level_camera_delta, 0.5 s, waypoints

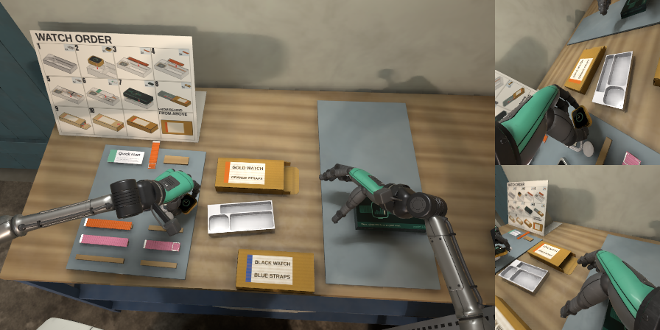R 183 798 337, -63 77 -10, -15 1 99, 95, tips 15 -8 124, 21 101 125, 4 102 125, -12 102 122, -28 99 105. L -169 836 341, 0 100 0, -64 0 -77, 27, tips 15 -17 124, 15 -74 125, 7 -45 62, -10 -43 56, -22 -42 51. Base. Camera 907, -2 88 47, 100 2 0

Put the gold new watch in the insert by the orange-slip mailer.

R500500500500500500499t500500500i500500500m500501500r500501500l499502499 L540500480500543500485t501484497i502515497m500500500r500501500l500500500 B500500500
